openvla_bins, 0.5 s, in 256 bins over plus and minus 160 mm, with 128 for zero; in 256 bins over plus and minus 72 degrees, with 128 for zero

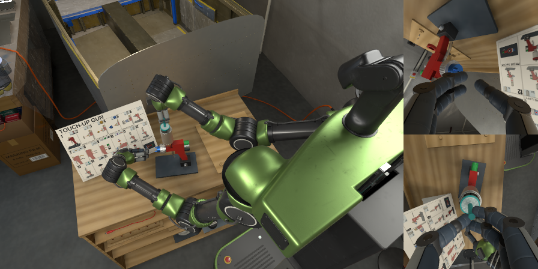R -163 -66 1064, 1 61 79, 39 73 -57, 0, tips 0 -8 145, 12 10 147, -12 3 144. L -272 79 1196, 54 -18 82, -83 -23 50, 11, tips 0 15 146, 12 -13 146, -12 -13 147. Base. Camera 2066, -1 -61 -79

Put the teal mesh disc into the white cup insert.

131 133 131 132 123 132 1 128 128 128 128 128 128 128 128 128 128 128 128 128 128 128 23 128 128 128 128 128 128 128 128 128 128 128 128
